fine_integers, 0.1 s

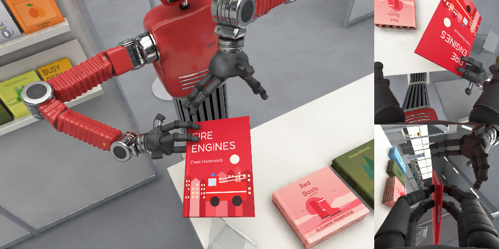R 507 -193 239, 51 82 26, 2 -32 95, 4, tips 19 -8 145, 18 12 146, -18 10 145, -18 -10 145. L 507 -99 303, 20 -24 -95, -3 -97 24, 126, tips 18 101 127, 18 -102 128, -18 -101 129, -18 102 129. Camera 972 -319 842, -64 15 -75, 40 90 -16
50675,-19260,23937,6391,16247,22477,379,1884,-807,14479,1842,1172,14577,-1842,1007,14532,-1842,-984,14492,50712,-9881,30299,28823,-109,2974,12610,1845,10074,12737,1842,-10249,12837,-1842,-10109,12938,-1842,10212,12865

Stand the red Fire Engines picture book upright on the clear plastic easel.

53363,-20419,26032,8799,13803,23648,0,1861,2122,12546,1842,-3221,11179,-1842,-3320,11217,-1842,3220,11322,50723,-9794,30339,28824,-111,2973,12610,1844,10092,12722,1842,-10263,12826,-1842,-10189,12819,-1842,10242,12847
